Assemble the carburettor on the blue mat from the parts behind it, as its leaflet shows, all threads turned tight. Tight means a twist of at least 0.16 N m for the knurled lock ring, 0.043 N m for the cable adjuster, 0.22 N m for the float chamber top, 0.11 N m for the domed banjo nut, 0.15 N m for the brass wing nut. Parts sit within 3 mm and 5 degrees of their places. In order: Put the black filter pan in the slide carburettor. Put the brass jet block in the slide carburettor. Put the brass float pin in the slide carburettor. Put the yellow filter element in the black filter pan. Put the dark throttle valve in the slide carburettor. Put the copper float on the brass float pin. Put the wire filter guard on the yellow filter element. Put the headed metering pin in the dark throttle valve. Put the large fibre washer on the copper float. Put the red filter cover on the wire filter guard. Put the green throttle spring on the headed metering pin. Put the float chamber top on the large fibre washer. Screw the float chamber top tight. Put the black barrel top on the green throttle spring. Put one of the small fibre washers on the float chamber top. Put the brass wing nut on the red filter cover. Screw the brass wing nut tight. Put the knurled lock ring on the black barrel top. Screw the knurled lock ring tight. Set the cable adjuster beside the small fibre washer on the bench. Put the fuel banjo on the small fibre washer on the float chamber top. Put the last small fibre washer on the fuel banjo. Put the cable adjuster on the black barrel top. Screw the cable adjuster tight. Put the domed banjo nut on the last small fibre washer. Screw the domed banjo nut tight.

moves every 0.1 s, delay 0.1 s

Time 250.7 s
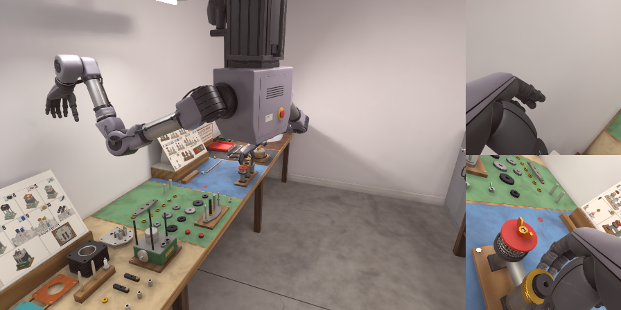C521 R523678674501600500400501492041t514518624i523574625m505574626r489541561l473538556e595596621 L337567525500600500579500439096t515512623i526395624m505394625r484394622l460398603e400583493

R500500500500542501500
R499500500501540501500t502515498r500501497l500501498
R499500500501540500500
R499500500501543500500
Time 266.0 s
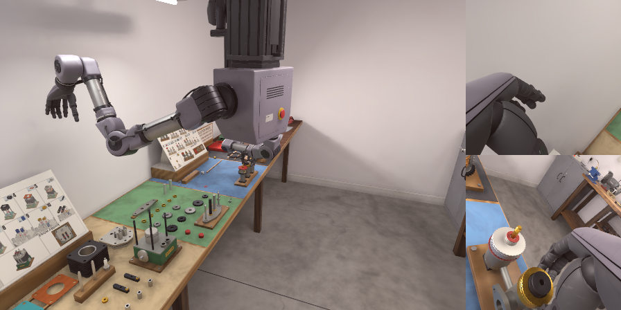C521 R524679673501600499597499525031t501524622i523572625m505567624r488543556l472540551e548628601 L337567525500600500579500439096t515512623i526395624m505394625r484394622l460398603e400583493

Rt501499500m500500499r500499500
Rt502499500m500500499
Rt502499500i500501500m500500499
Rt502498500i500502500m500500499
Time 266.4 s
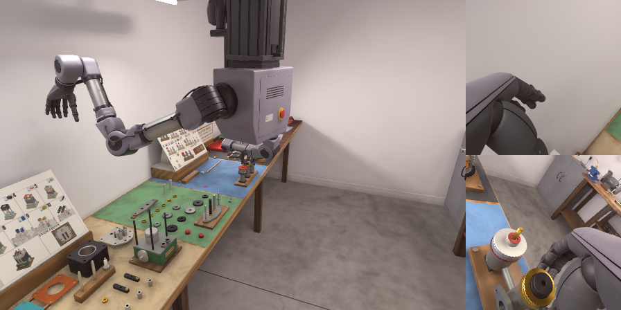C521 R524679674501600500597500524038t500520622i523574626m505572624r488542556l472540551e547627602 L337567525500600500579500439096t515512623i526395624m505394625r484394622l460398603e400583493

Rt506494501i501506500m500503500r500499502l500499502
Rt511492502i501508500m500508501r500499505l500498505
Rt513493502i500505500m500509501r500498506l501498506
Rt510497502i500501500r500499506l500499505
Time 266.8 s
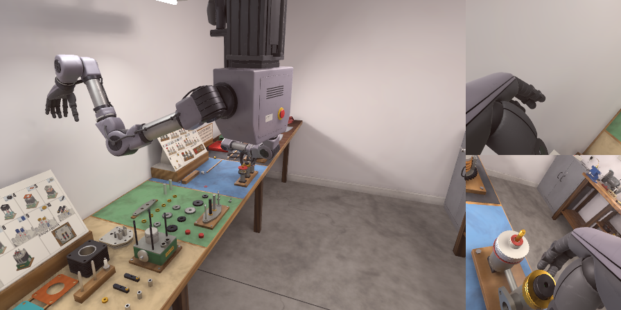C521 R523678675500600500597500525053t510512624i524581626m505579625r489541560l473538555e547627602 L337567525500600500579500439096t515512623i526395624m505394625r484394622l460398603e400583493

Rt504500501m500501501r500500505l500499504
R500499500t501502500m500499500r500500504
R500493500
R500486500500499500500
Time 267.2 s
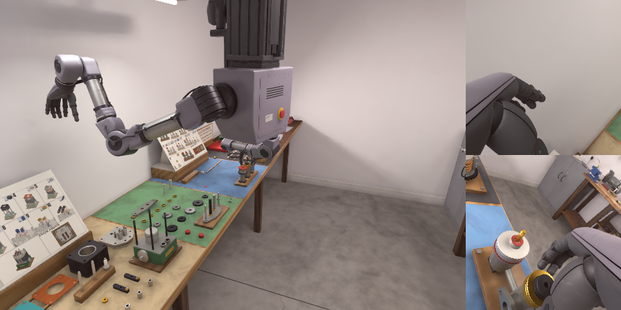C521 R523677675500600500597500525053t515513624i524581626m505581625r489540566l473537559e547627603 L337567525500600500579500439096t515512623i526395624m505394625r484394622l460398603e400583493

R500477500500490500500
R500472500500480500500
R501481500500483499500
R500493500
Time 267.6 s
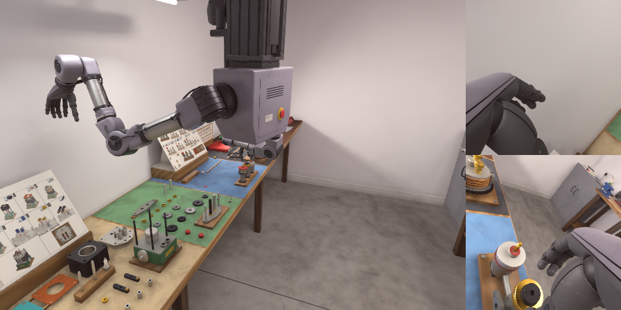C521 R523667675500600500590500543052t515513624i524581626m505581625r489540566l473537559e553627601 L337567525500600500579500439096t515512623i526395624m505394625r484394622l460398603e400583493

hold
R500500500
B501500501
B503500508
B508500521
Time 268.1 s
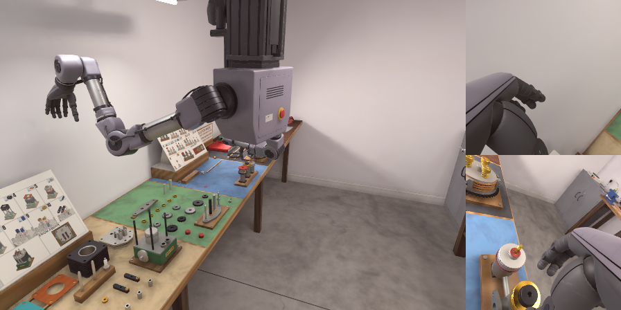C521 R522667675501600500590499545052t515513624i524581626m505581625r489540566l473537559e552627602 L337567525500600500580500440096t515512623i526395624m505394625r484394622l460398603e400584492

B513501537
B518502552
B522502563
B524502569
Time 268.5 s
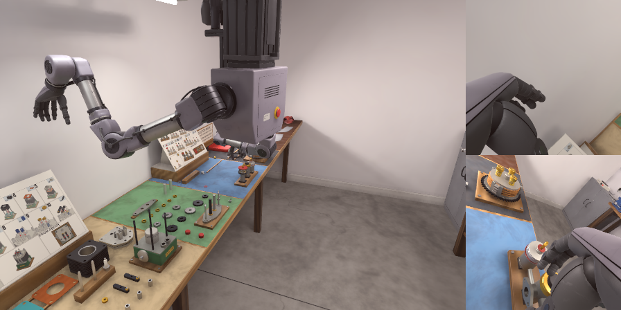C521 R498667677501600500583499555052t515513624i524581626m505581625r489540566l473537559e534627609 L333567506500600500586500450096t515512623i526395624m505394625r484394622l460398603e399584479

B525503569
B523503566
B520502558
B516502545
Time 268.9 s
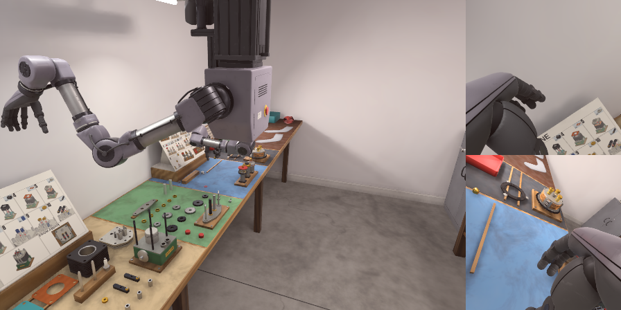C521 R458667675500600500571499571052t515513624i524581626m505581625r489540566l473537559e507627615 L330567474500600500595500468096t515512623i526395624m505394625r484394622l460398603e401584461

B511501531
B505500515
hold
hold
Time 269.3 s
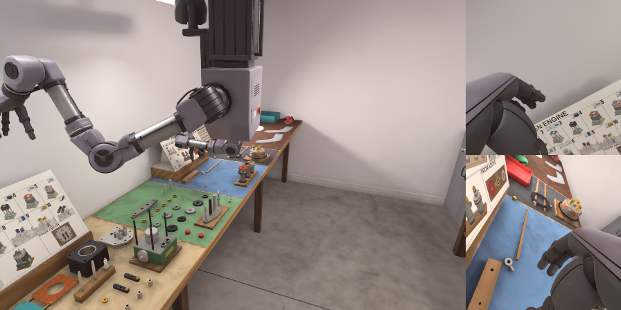C521 R442667671501600500565499576052t515513624i524581626m505581625r489540566l473537559e499627616 L331567461500600500597500476096t515512623i526395624m505394625r484394622l460398603e402584456

hold
hold
hold
Rt500498501i500502501m500497499
Rt500491501i501510501m500484492
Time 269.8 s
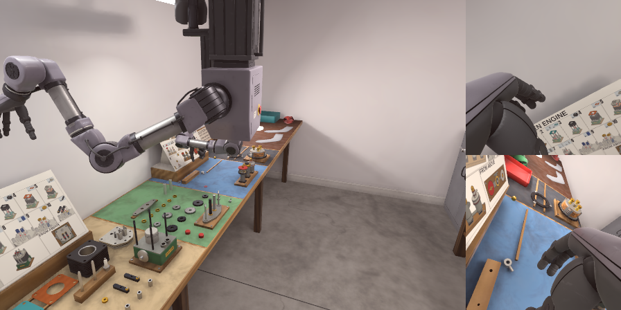C521 R443667672500600500565499576053t515513624i524581626m505580625r489540566l473537559e500627616 L331567461500600500597500475096t515512623i526395624m505394625r484394622l460398603e402583456

Rt500483501i501516501m500469475
Rt501479498i502516499m500468458
Rt500483498i501514498m500480464
Rm500494476
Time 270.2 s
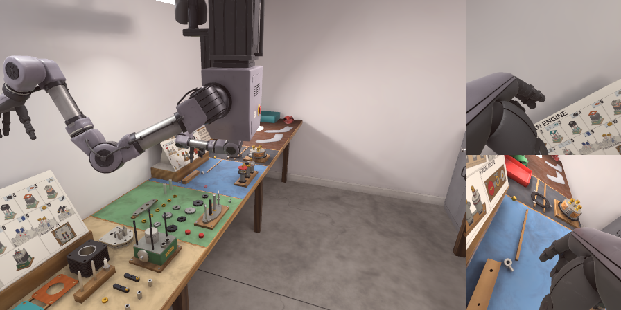C521 R443667672500600500565499576065t515492624i525600626m505544585r489540566l473537559e500627616 L331567461500600500597500475096t515512623i526395624m505394625r484394622l460398603e402583456

Rt500496499
Rm500500495
hold
Rm500500499
hold
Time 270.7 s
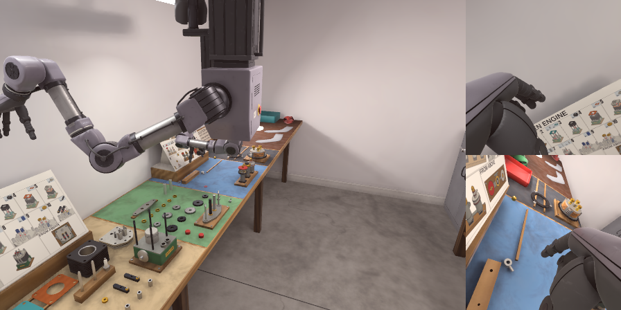C521 R443667672500600500565499576071t515488623i526604625m505543574r489540566l473537559e500627616 L331567461500600500597500475096t515512623i526395624m505394625r484394622l460398603e402583456

Rt500506502i500496501
R494503497t500510502i499493501
R486506493501499501500t500512501i499490501
R477513489501499502500t500512500i499490500
R470520486501499502500t500509500i499490500
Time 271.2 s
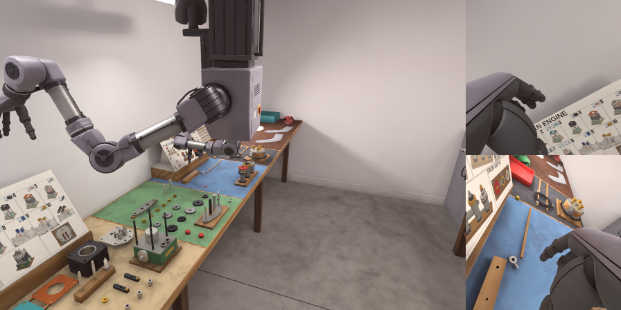C521 R438670669499600501564500577052t515501625i525593626m505543574r489540566l473537559e495628612 L331567461500600500597500476096t515512623i526395624m505394625r484394622l460398603e402584456

R464527483501499503500t500509500i499490500
R462533481502498504500t500510500i499490500
R465538483502498503500t500511500i499489500
R469540485502499503500t500509500i499489500
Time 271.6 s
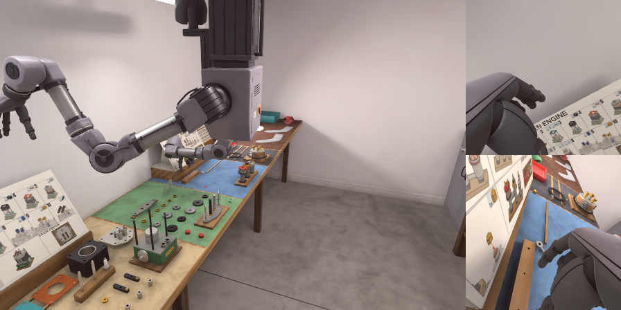C521 R422684662495600503563501578034t515513625i524580626m505543574r489540566l473537559e480628602 L331567461500600500597500476096t515512623i526395624m505394625r484394622l460398603e402584456

R480534491501499503500t500508500i500495500
R490527495i500496500
R498515499t500501500i500497500
hold
